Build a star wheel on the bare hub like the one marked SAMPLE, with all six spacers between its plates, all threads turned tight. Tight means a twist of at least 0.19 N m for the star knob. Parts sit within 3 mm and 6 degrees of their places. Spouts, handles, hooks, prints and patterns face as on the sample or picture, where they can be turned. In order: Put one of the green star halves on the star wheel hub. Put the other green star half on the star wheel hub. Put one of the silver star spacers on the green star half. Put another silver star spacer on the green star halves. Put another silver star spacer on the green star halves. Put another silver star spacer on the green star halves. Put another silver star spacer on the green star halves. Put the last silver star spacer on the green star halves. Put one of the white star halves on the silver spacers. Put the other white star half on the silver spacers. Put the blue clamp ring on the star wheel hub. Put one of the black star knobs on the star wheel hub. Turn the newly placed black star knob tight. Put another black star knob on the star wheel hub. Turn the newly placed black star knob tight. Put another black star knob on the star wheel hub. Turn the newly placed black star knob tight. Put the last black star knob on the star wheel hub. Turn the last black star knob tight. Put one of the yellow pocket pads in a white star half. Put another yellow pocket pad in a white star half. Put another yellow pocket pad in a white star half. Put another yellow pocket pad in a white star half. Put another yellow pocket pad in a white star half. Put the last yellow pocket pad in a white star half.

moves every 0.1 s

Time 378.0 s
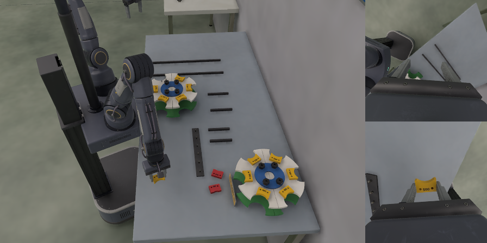C547 R470782429500600499410500456050e457653461 L427705655500600500566500576081e366646606

R523487554501467500500
R522486555501466500500e482487517
R519487555500466500500
R518487557500465500500
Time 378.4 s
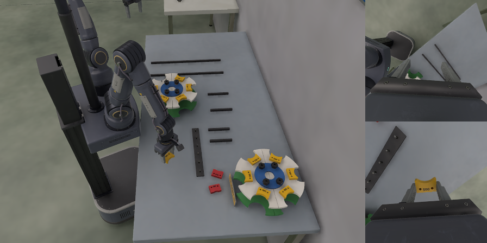C547 R480776452500600499443499418050e449647469 L427705655500600500566500576081e366646606

R515487557501466500500
R512488556501466500500
R511488557501465500500
R508488556501466500500
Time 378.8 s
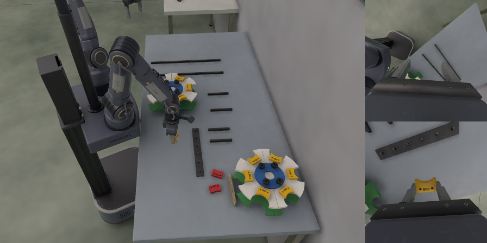C547 R486771477500600499492499400050e446646472 L427705655499600500566500576081e366646606

R506488556501466500500
R504488555500467500500
R501488557500466500500
R499488557501465500500
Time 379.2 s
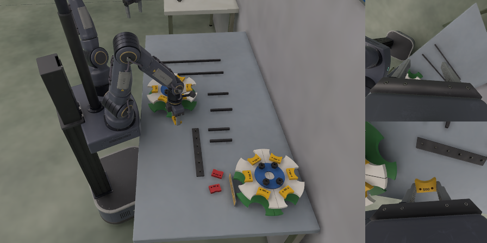C547 R488766502500600499543499410050e448645478 L427705655500600500566500576081e366646606

R497489557501466500500
R494490557501466500500
R492491556501466500500
R490492556501466501500
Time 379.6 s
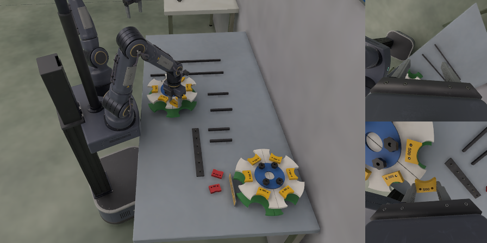C547 R486762527501600499583499444050e451645488 L427705655500600500566500576081e366646606

R487494556500466501500
R485495558500465500500
R483497557501466500500e506507534
R481498558501466500500
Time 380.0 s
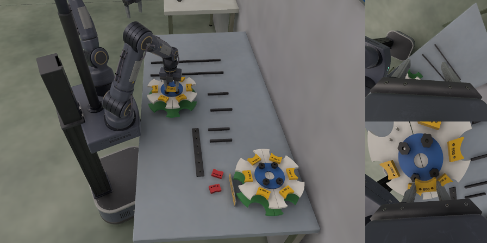C547 R480760553500600499600500493050e455648502 L427705655500600500566500576081e366646606

R479500557501466500500
R478503556501467500500
R478507550501471500500
R480510542501475500500
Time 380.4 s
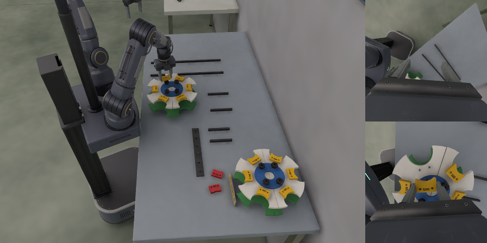C547 R471761578500600499591500541050e458654518 L427705655500600500566500576081e366646606

R488513524501485500500
R496514507501494500500
R499509499
hold
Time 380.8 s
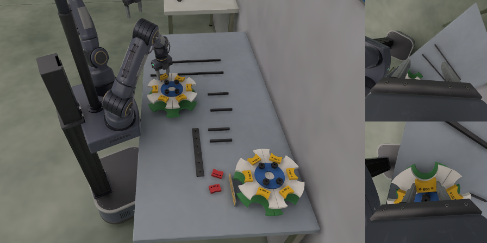C547 R468767584500600500584500554050e459657525 L427705655500600500566500576081e366646606

hold
R500499499
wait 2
R500500498
hold
R500499498
R500499498
hold
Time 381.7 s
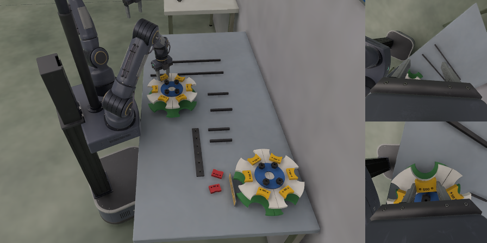C547 R468767584500600500584500554050e459657525 L427705655500600500566500576081e366646606

hold
hold
R500502499499500499500
R500504499
R499504499500500500500
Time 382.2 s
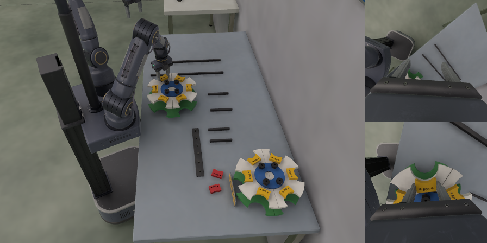C547 R469768584501600499584500554050e459658526 L427705655500600500566500576081e366646606

R499504498
R499505498
R500505499
R500506498
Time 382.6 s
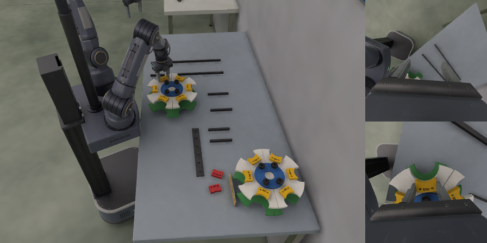C547 R468770584501600499584500554050e460659527 L427705655500600500566500576081e366646606

R499506498
R499506498
R499507498
R500509498
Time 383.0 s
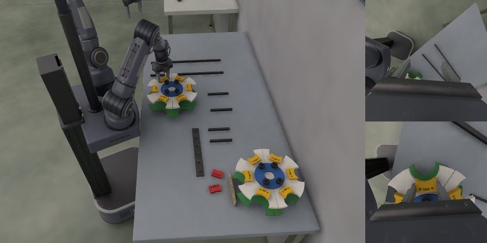C547 R468771584500600500584500554050e460659527 L427705655500600500566500576081e366646606

R500511498
R500500499500500500500
hold
hold
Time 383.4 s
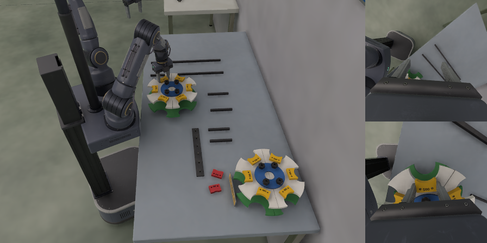C547 R469771584500600500584500554050e460659527 L427705655499600500565500576081e366646606

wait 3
R499499498
R499498498
hold
hold
R499499498
R500500499500500499511
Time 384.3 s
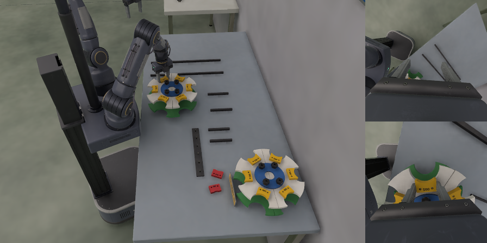C547 R468771584500600500584500554050e460659527 L427705655500600500566500576081e366646606

hold
hold
hold
hold
hold
